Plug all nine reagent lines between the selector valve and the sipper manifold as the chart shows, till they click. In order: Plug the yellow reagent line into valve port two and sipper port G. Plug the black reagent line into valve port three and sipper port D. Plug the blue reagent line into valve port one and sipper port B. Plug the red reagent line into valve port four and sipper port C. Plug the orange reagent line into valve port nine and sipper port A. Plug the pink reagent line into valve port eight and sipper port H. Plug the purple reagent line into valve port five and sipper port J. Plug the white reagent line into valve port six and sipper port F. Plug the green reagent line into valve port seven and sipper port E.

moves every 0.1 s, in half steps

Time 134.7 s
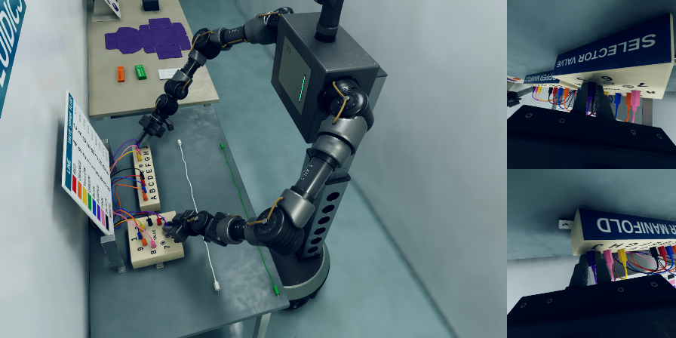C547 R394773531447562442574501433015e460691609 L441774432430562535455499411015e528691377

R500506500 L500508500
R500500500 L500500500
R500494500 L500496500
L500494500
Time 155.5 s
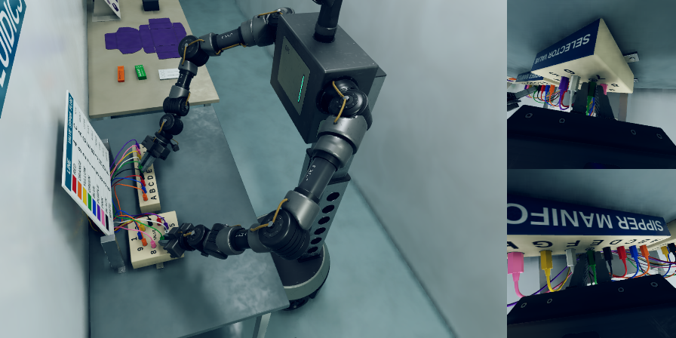C547 R405772497448563442574500433015e450687585 L440772416430563534455499411015e531687372

R500536500 L501534502
R500538500 L500536500
hold
hold
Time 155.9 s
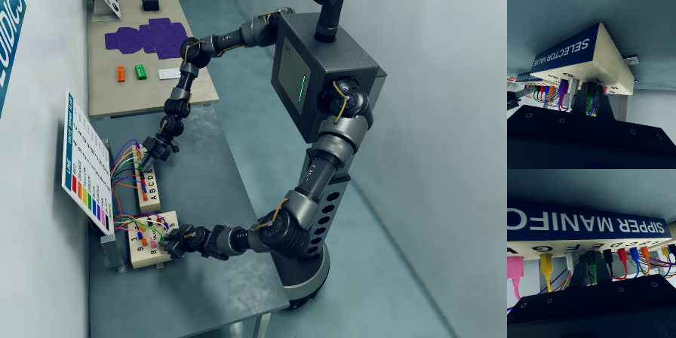C547 R405773497448562441574500433015e451689584 L440773416430562535455499410015e531688373

R501520502 L501516502
R501510502 L501506502
R501502502 L501500502
R501496502e493484497 L501494502
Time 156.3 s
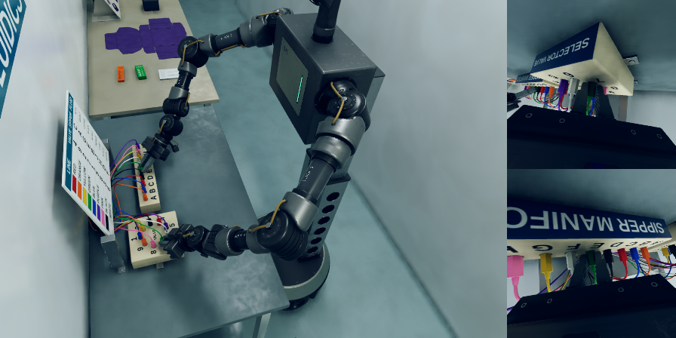C547 R405773496449564442575499433015e450688585 L440773416431564534455500411015e531687372

hold
hold
R501496502
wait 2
R501498502 L503498501
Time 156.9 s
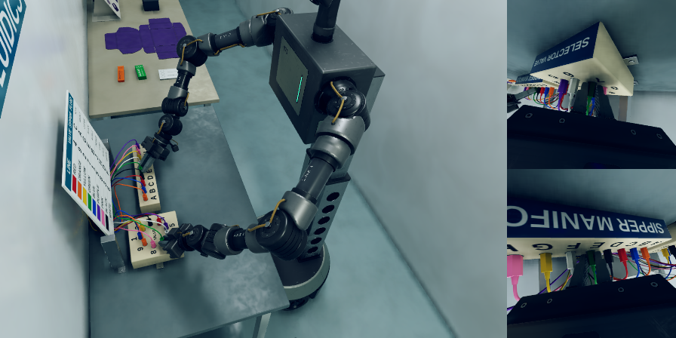C547 R405773496450565443575499434015e450686584 L440773416432565534455500411015e531686372

R501502502500500500510 L503500501501500502510
R501502502500500500509 L503500501501500502509
hold
hold
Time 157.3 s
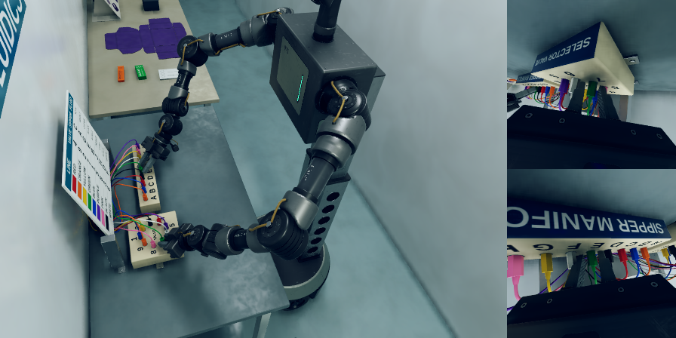C547 R405773497450565443575499434024e450687584 L441773417431564535455500411024e531687372

R501498502 L502500499499500498500
R506482505503500498500 L507482495497500495500
R512458514507500495500 L516458491494500492500
R524428525512500489500 L530428484493500486500
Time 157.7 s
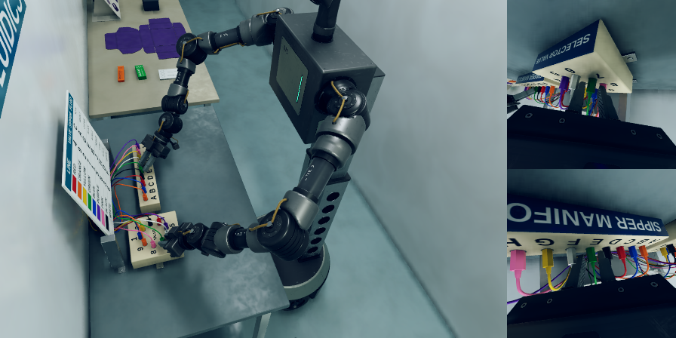C547 R406770498451567444575499433024e449684586 L441770416433567533455500411024e532683370

R536408538517500483500e476408543 L547410477491500480500e519406453
R548398552519500482500e480394548 L563398469489500476500
R555400562520500484500e487396548 L574400463489502476500
R559408568519500485500e496406551 L581406459490502478500
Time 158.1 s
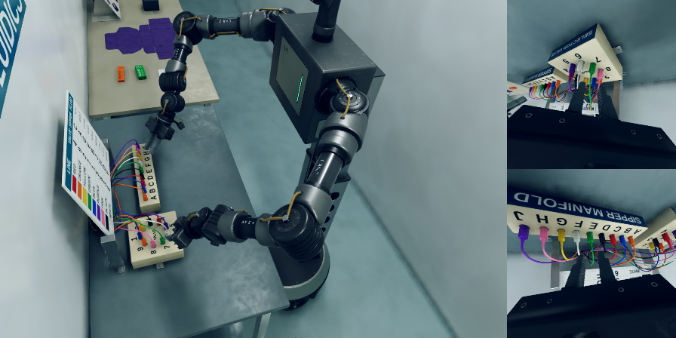C547 R414752507458577452575499433024e446666596 L452752410443577528455500411024e537665361

R560412566515500487500e503416547 L579414460492500481500
R551430557513500486500 L568430465493500486500
R540448543510500490500 L552448474495500489500
R524470527507500493500 L533468485496502491500
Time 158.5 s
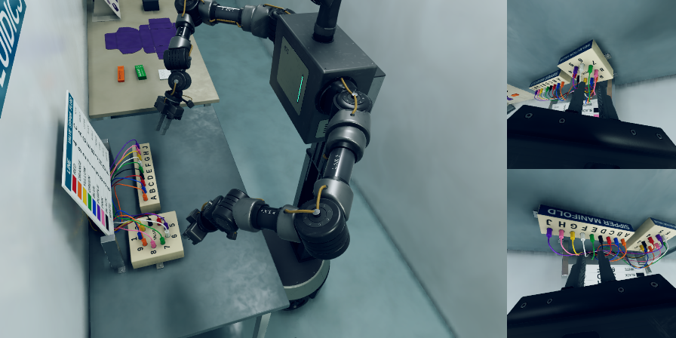C547 R424737518464584459575500433024e446652604 L466738404451583524455499411024e547653356

R513484515 L516484491
L505494497
hold
hold
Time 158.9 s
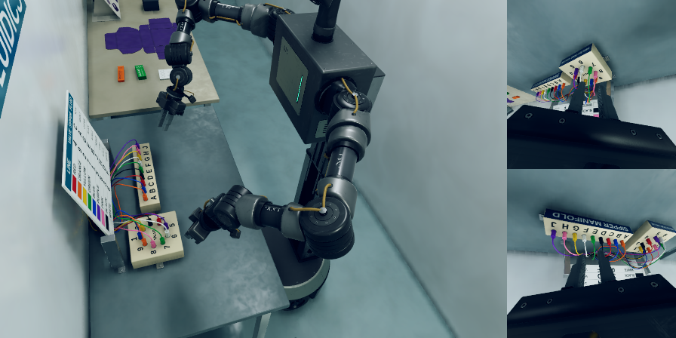C547 R425735520465585460575500433024e447650605 L468735403453585524455500411024e549651355

L502500499
hold
hold
hold
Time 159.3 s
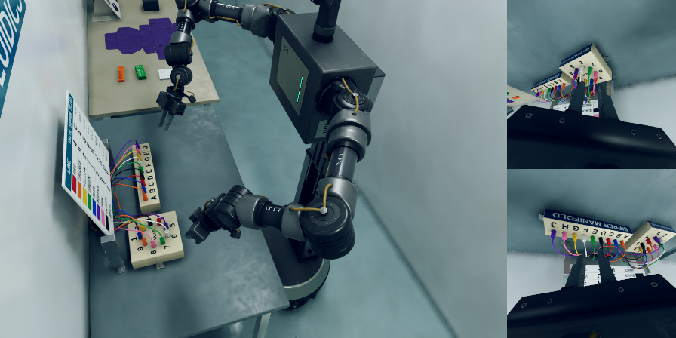C547 R425735520465585460575500433024e447650605 L468735402453585524455500411024e549651355

hold
hold
hold
hold
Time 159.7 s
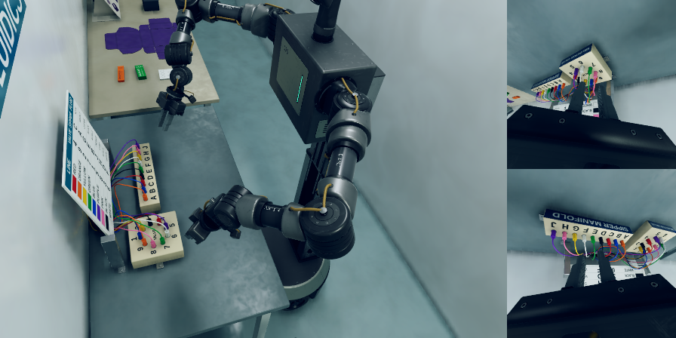C547 R425735520465585460575500433024e447650605 L468735402453585524455500411024e549651355

hold
hold
hold
hold
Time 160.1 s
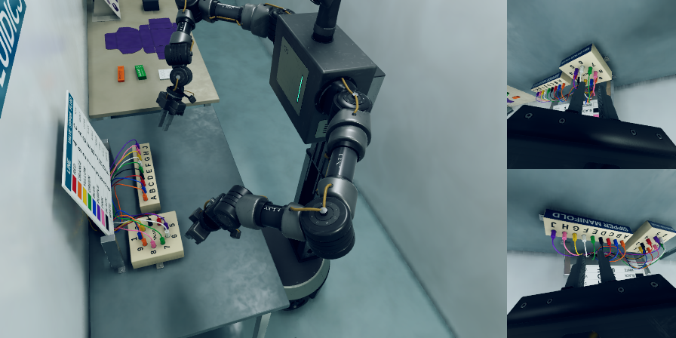C547 R425735520465585460575500433024e447650605 L468735402453585524455500411024e549651355

done
